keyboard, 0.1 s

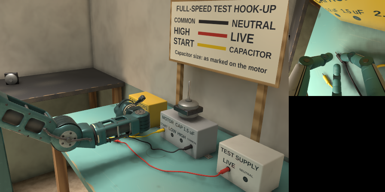R -109 466 1054, -33 62 71, 26 79 -56, 22, tips 0 -20 153, 16 9 152, -16 9 152. Base. Camera 1341, 0 32 95, 100 0 0

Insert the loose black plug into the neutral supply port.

> f5 x1
